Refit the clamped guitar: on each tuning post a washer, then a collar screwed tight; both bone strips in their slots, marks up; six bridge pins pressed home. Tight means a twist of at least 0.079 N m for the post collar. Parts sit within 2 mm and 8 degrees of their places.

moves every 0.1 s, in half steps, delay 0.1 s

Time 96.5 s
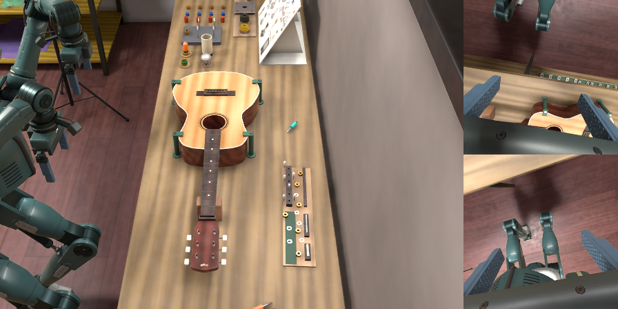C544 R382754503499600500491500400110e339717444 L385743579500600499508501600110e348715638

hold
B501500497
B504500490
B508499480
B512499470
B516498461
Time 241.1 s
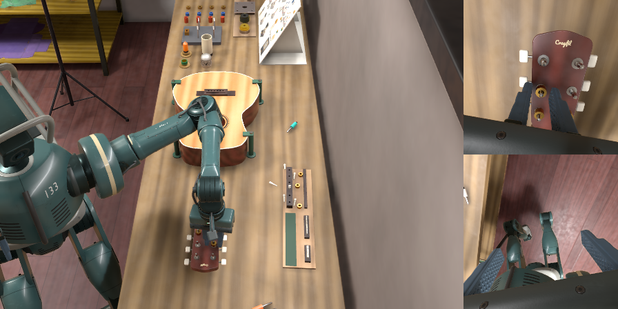C544 R357754423500600501412500452110e285718427 L480809481500600500400500507025e475757555

L500500500501378498500
L500500500500380500500e496488499
L500500500500378500500
L500500500500378500500
L498500499501380498500
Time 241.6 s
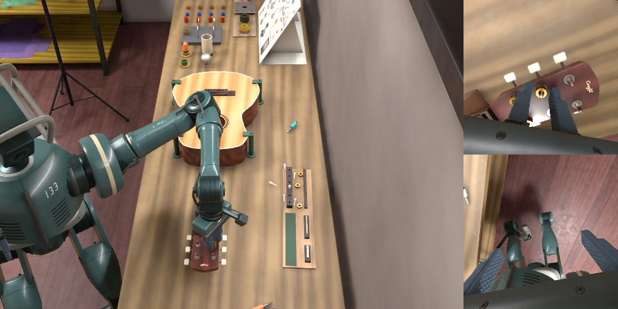C544 R357754423500600501412500452110e285718427 L481809481500600500450500414025e473752555

L498500499500378500500e494482498
L500500500500378500500
L500500500500380500500
L500500500501380498500
L500500500501378498500
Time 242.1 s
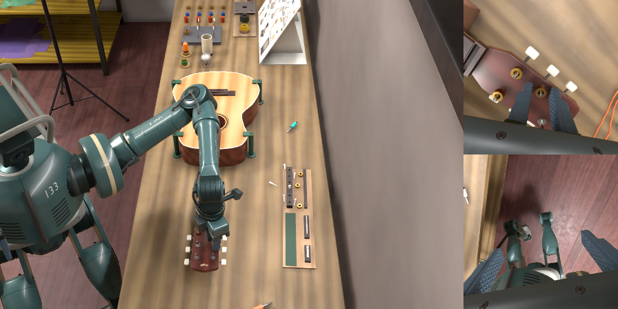C544 R357754423500600501412500452110e285718427 L480809481500600500555500416025e471746554

L500500500500388500500
L500500500500428500500
L500500500500472500500
hold
hold
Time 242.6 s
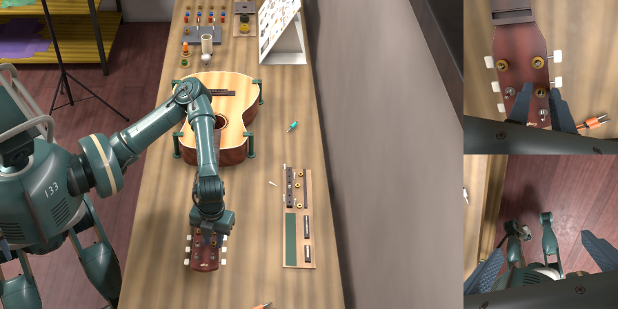C544 R357754423500600501412500452110e285718427 L480809481500600500595500468025e467738552

L500500500500520500483
L500500500500544500500
L500500500500574500500e514528507
L500500500500598500500
L500500500500610500500
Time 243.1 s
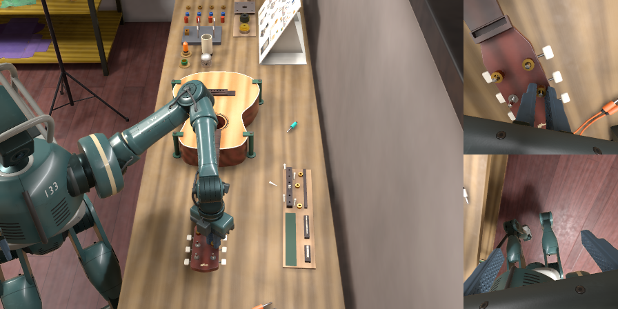C544 R357754423500600501412500452110e285718427 L480809480500600500575500434014e469742553

L500500500500614500494
L500500500500612500500
L500500500500612500500e511530505
L502500501500610500500
L502500501500612500500
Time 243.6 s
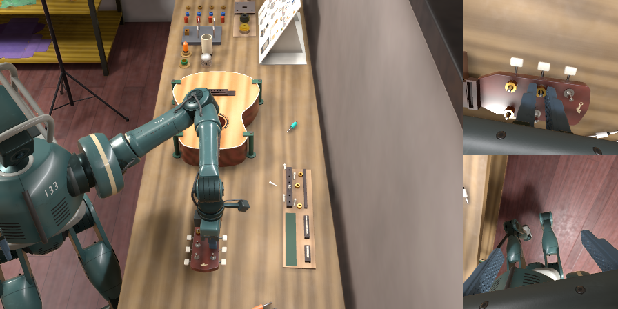C544 R357754423500600501412500452110e285717427 L480809481500600500492500400014e472749555

L502500501502610501500
L500500500502612501500
L500500500500614500500e506518499
L500500500499612502500
L502500501500612500500
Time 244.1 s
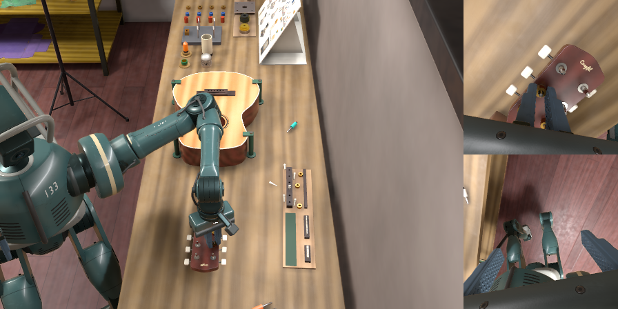C544 R357754423500600501412500452110e285718427 L480809481500600500406500465014e474754555

L502500501500612500500
L500500500500612500500e504516501
L500500500502608501500
L500500500502584501500
L500500500502554501500
